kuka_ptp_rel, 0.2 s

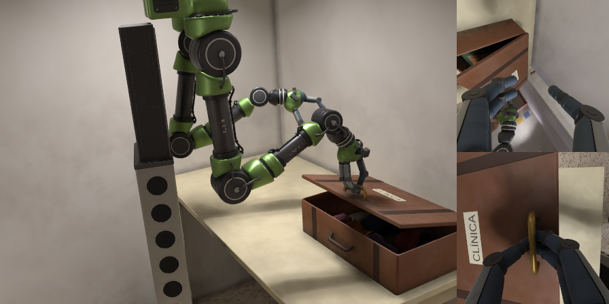R joints -6 -4 124 -5 -80 162, 483 -223 234, 4 -26 -96, -95 -29 5, 0, tips 0 -5 143, 12 4 145, -12 0 144. L joints -5 -20 141 18 -35 -166, 495 104 379, 63 -50 -60, 75 19 63, 50, tips 0 34 145, 12 -33 147, -12 -32 146. Torso joints 731. Base. Camera -102 -1435 815, 15 94 -31, 98 -19 -9

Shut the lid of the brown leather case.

R: PTP_REL {A1 0.75, A2 -2.42, A3 -0.40, A4 1.17, A5 4.21, A6 -0.53}
R: GRIP(0.6)
